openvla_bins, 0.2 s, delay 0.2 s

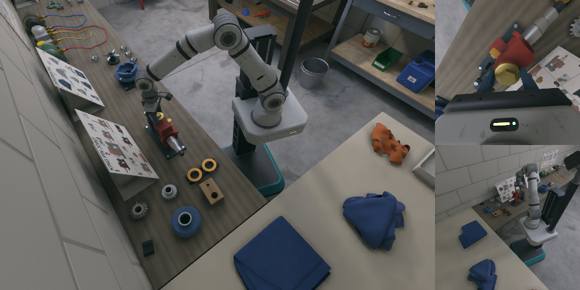R -287 -138 1106, 3 55 84, -8 84 -54, 55. Base. Camera 1059, -2 -55 -84

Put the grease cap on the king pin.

128 130 130 129 152 165 115 128 128 128
